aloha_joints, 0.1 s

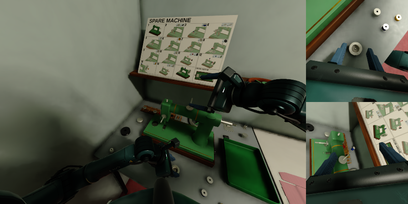R joints 57 62 -42 134 -125 57 -15, 479 -148 1139, 77 50 -40, 60 -34 72, 110. L joints 28 19 -60 120 -138 79 -8, 314 -71 855, 9 -57 -82, -99 -16 -1, 53. Torso joints 401. Base. Head 4 36. Camera 116 6 1344, 80 6 -59, 7 -100 0
[0.497, 0.328, -1.056, 2.091, -2.413, 1.376, -0.132, 0.48, 0.996, 1.079, -0.732, 2.341, -2.178, 0.994, -0.267, 1.00, 0.401, 0.000, 0.000, 0.000, 0.072, 0.633]

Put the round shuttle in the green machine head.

[0.484, 0.317, -1.074, 2.041, -2.433, 1.332, -0.154, 0.48, 0.996, 1.079, -0.732, 2.341, -2.179, 0.994, -0.267, 1.00, 0.401, 0.000, 0.000, 0.000, 0.072, 0.633]
